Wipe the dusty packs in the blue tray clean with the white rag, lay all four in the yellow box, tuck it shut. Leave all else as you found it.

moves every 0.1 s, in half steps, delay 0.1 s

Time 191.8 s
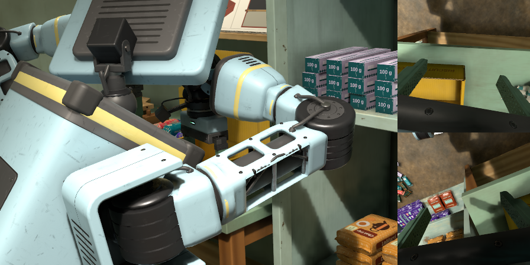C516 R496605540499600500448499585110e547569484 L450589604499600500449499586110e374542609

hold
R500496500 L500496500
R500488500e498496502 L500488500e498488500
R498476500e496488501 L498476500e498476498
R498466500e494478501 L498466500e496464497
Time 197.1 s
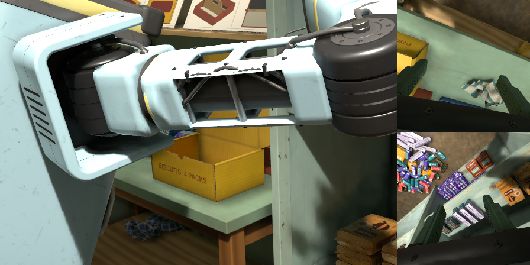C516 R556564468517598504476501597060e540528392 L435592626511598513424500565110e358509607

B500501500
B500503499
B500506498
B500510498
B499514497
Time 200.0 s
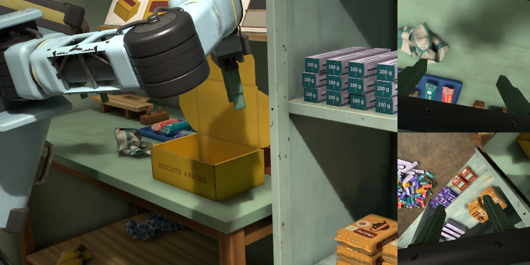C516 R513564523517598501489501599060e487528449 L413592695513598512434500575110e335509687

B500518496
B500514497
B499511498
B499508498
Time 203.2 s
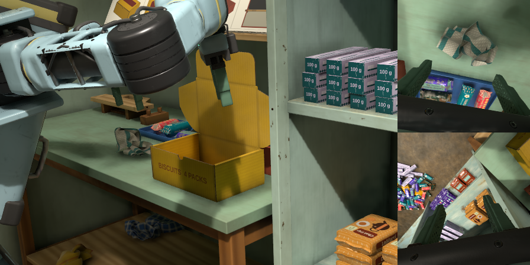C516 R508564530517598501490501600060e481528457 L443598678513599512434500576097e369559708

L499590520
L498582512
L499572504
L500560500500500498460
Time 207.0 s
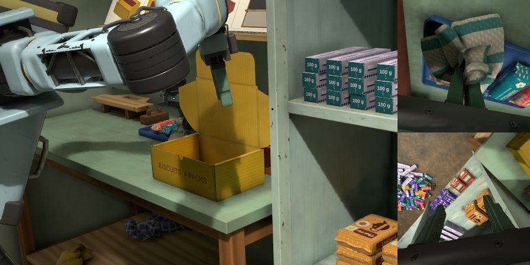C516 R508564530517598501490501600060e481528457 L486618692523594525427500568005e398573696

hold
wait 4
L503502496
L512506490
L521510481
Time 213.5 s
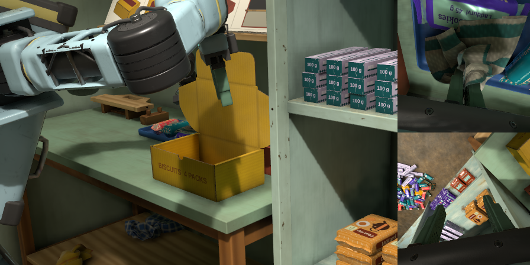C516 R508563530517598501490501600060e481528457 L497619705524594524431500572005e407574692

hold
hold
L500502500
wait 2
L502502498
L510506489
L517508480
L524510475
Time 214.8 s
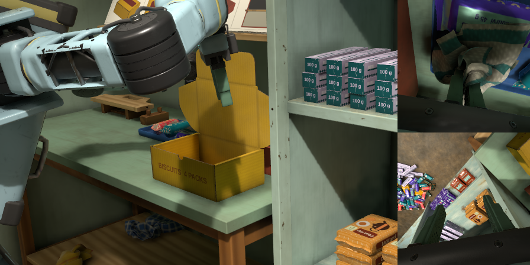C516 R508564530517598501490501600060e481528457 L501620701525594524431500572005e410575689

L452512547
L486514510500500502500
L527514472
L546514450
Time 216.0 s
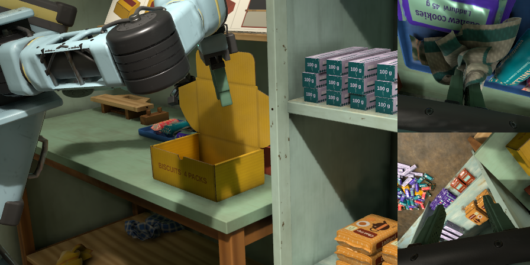C516 R508563530517598501490501600060e481528457 L494621709526594524431501572005e403575693

L541514454
L508514489
L472514528
L450514551
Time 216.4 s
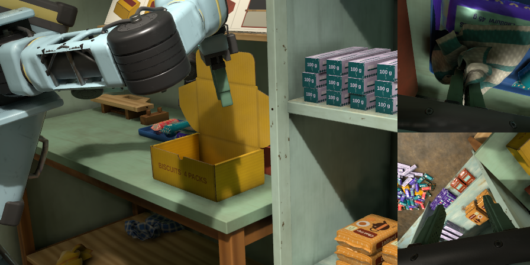C516 R508564530517598501490501600060e481528457 L501621701525594524431500572005e410576688

L452514547
L488514512
L526514474
L546514452
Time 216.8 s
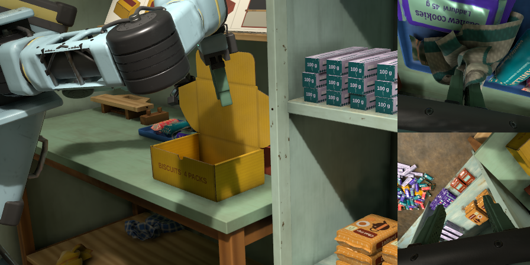C516 R508563530517598501490501600060e481528457 L494621709526594524431501572005e403576692

L541514454
L505514491
L470514528
L450514551
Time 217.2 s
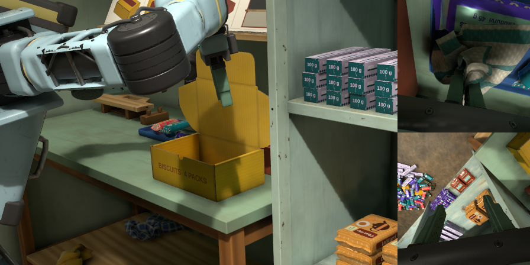C516 R508564530517598501490501600060e481528457 L501621701525594524431500572005e410576688

L454514548
L488514512
L524516473
L546516450
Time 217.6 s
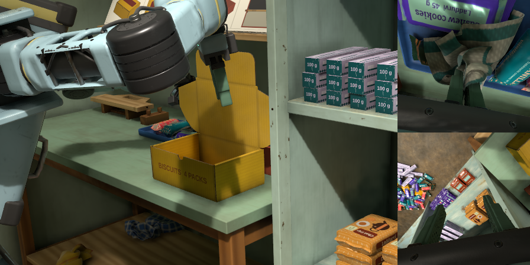C516 R508563530517598501490501600060e481528457 L494621709526594524431501572005e403576692

L541516454
L508514489
L470514528
L450514551
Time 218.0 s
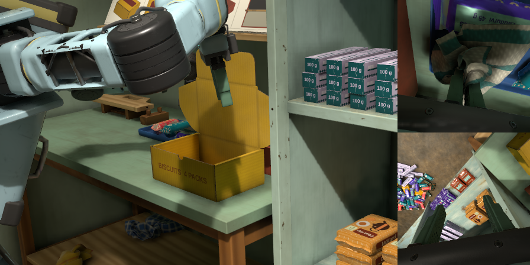C516 R508564530517598501490501600060e481528457 L501621701525594524431500572005e410577688

L450514549
L481514519
L512516488
L517516480
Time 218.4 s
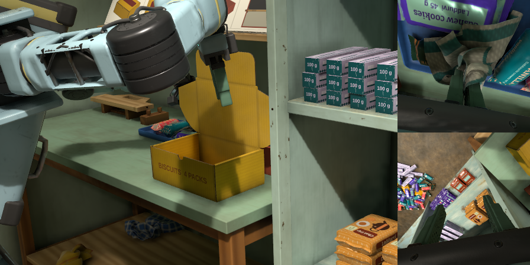C516 R508563530517598501490501600060e481528457 L494621709526594524431501572005e403577692

hold
hold
hold
hold
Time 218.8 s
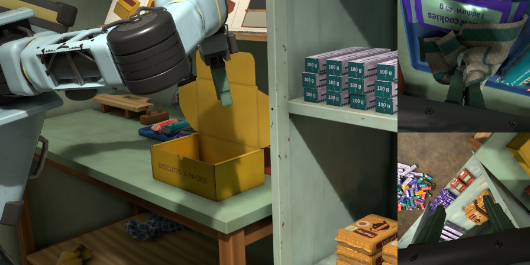C516 R508564530517598501490501600060e481528457 L496621707526594524431500572005e405577691

hold
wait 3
L496478501
L486446510
L462444537500498500500
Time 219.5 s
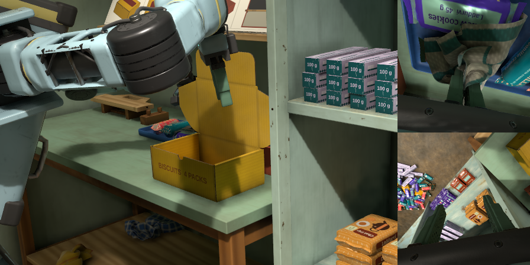C516 R508564530517598501490501600060e481528457 L496619707525594524431500572005e405577691

L433470557
L419490569500498500500
L418498573500496500500
L418500573
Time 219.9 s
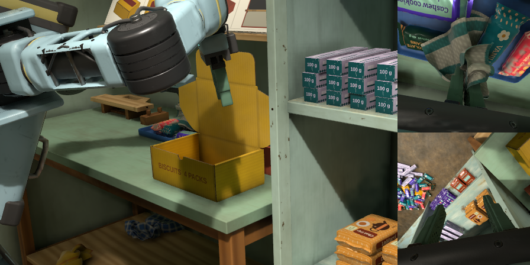C516 R508563530517598501490501600060e481528457 L483611718525594524430500571005e394573698

L421502567500498502500e425476527
L435514555500496502500
L453530542
L475540520
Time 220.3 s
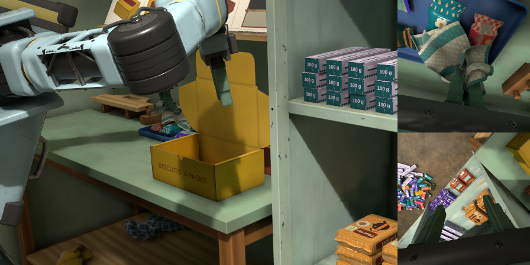C516 R508564530517598501490501600060e481528457 L467612732524594525428500570005e379569703

L491542507
L500528500
hold
hold
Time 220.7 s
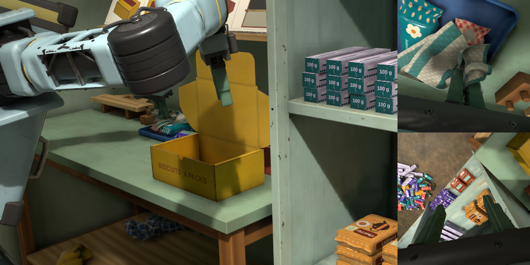C516 R508564530517598501490501600060e481528457 L464620735523594525428500569005e376571703

hold
L500502500
L502502502
L509506509
L519508519
L524510526
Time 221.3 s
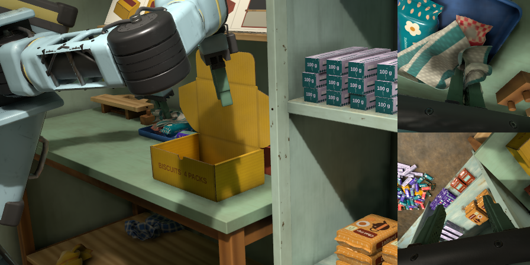C516 R508563530517598501490501600060e481528457 L465620736523594525428500569005e377571703

L519510521
L491510493
L465510464500500500500
L451510450
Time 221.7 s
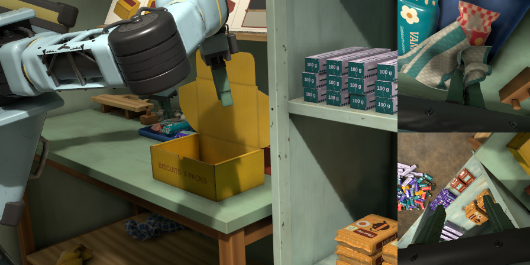C516 R508564530517598501490501600060e481528457 L466621737524594525428500569005e380572702

L456512455
L493514493
L528514530
L545514549
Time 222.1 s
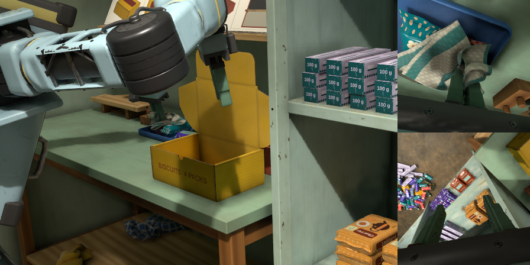C516 R508563530517598501490500600060e481528457 L462621733525594525428500570005e372571703

L540514542
L503514505
L469514467
L451514450
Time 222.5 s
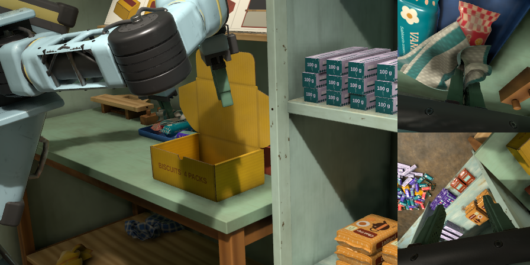C516 R508564530517598501490501600060e481528457 L467621737525594525428500569005e380572702

L456514457
L493514493
L528514530
L545514547
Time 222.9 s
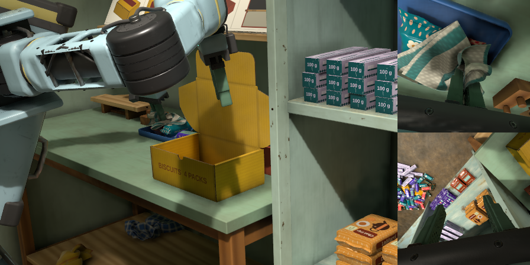C516 R508563530517598501490500600060e481528457 L462621733525594525428500569005e372572703

L538514542
L503514505
L468514469
L451514450
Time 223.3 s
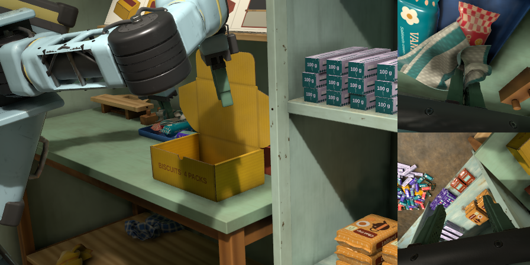C516 R508564530517598501490501600060e481528457 L467621737525594525428500569005e380573702

L456514455
L493514493
L528514530
L545514549
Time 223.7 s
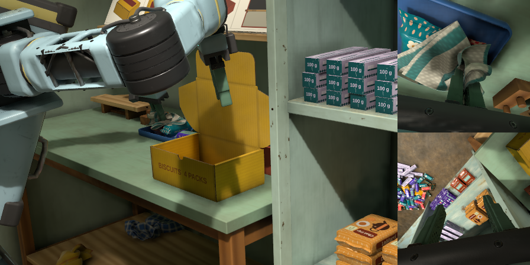C516 R508563530517598501490500600060e481528457 L462621733524594525428500569005e372572703

L540514542
L503514505
L469514467
L451514450
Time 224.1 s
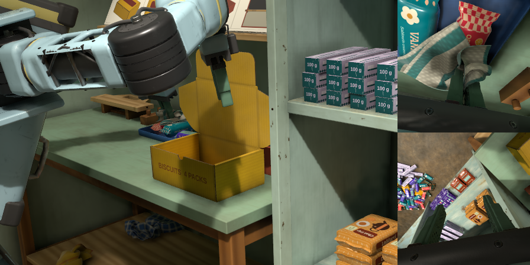C516 R508564530517598501490501600060e481528457 L467621737525594525428500569005e380573701

L456514457
L491514493
L528516530
L545516549
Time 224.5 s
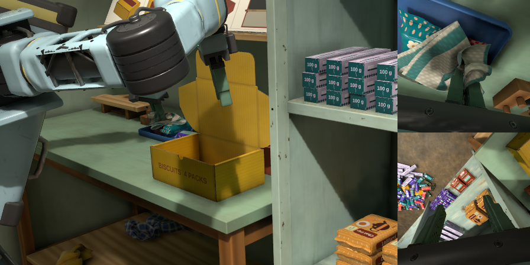C516 R508563530517598501490500600060e481528457 L462621733525594525428500569005e372573702

L538514542
L503514505
L468514469
L451514450
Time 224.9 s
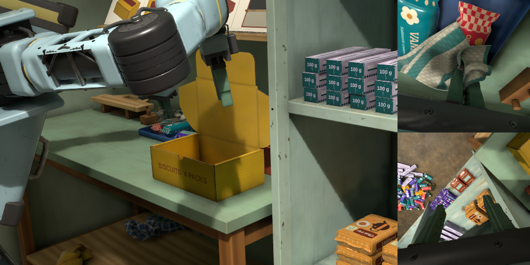C516 R508564530517598501490501600060e481528457 L467621737525594525428500569005e380574701

L454514455
L486514486
L514514514
L516514517
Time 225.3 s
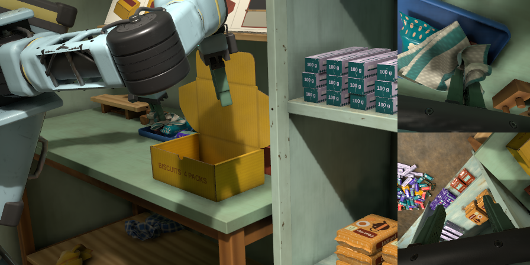C516 R508563530517598501490500600060e481528457 L461621731525594525428500569005e371573702

hold
hold
hold
L498476500
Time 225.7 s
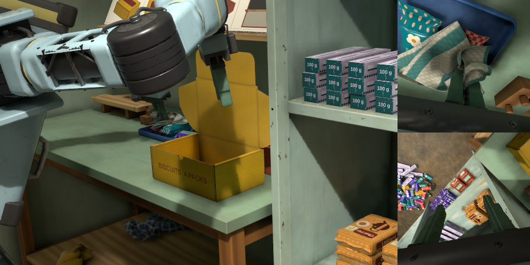C516 R508564530517598501490501600060e481528457 L463621733525594525428500569005e374573702

L497440495
L491420476498500502500
L480430446495502503500
L469462421493504505500
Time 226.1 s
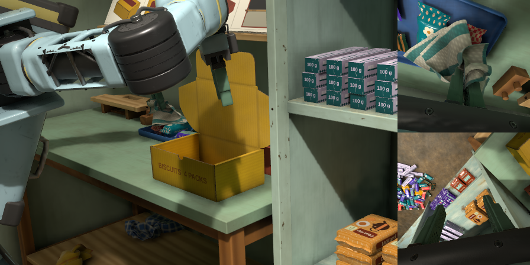C516 R508563530517598501490501600060e481528457 L461608729523594524428500570005e373570704

L464492404493506507500
L461508397493506509500
L459508393491506509500
L459508393491506509500e484498500
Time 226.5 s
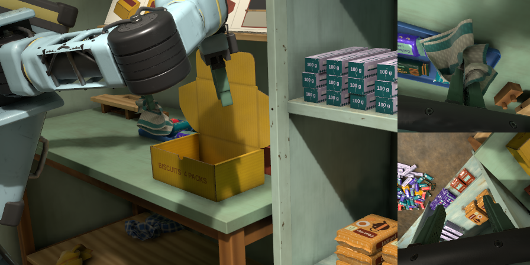C516 R508564530517598501490501600060e481528457 L453606709520596519431500573005e367568704

L459510395491506509500
L462522401493504509500
L468536414493504507500
L478556444
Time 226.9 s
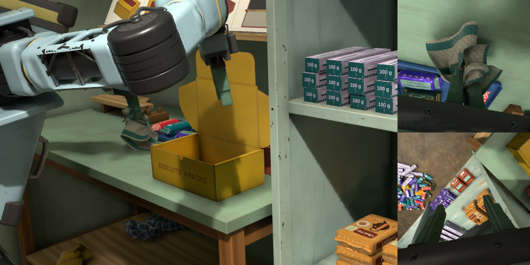C516 R508563530517598501490501600060e481528457 L445609688515598514434499575005e365569704

L490568474496502501500
L495570491
L498560498500500500540
L500538500500500500540
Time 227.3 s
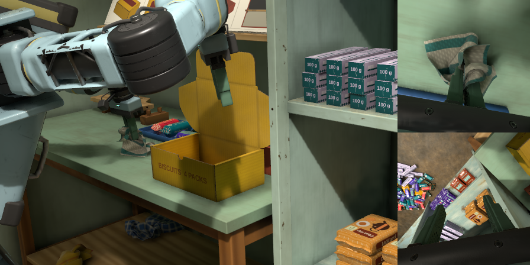C516 R508564530517598501490501600060e481528457 L443623682513598511435500576005e363575701

L500518500500500500540
L500504500500500500540
L500502500500500500537
hold
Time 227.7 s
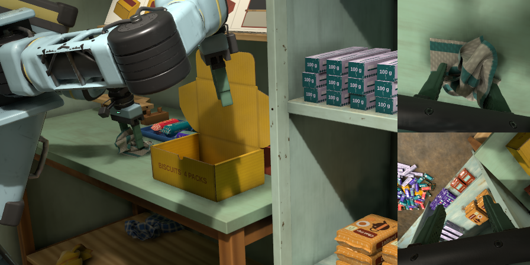C516 R508564530517598501490501600060e481528457 L443627682513599511435500576060e362576700

hold
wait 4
L500498500
hold
hold
